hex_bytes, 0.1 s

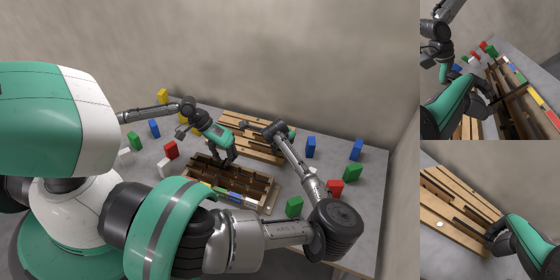R 161 824 702, 0 100 0, 43 0 90, 1, tips 15 38 124, 24 54 126, 6 55 125, -9 40 62, -21 39 57. L -23 804 652, 3 100 -4, -92 5 40, 18, tips 15 -30 125, 24 -63 126, 7 -63 125, -10 -40 64, -22 -39 57. Base. Camera 882, -6 73 68, 100 8 0

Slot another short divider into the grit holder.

8127EA7518028007B9FFF8008008008008008008008008008007FF7EF80080080078F8427618067F570ECF8800800800800800800800800800800800800800800800800800800
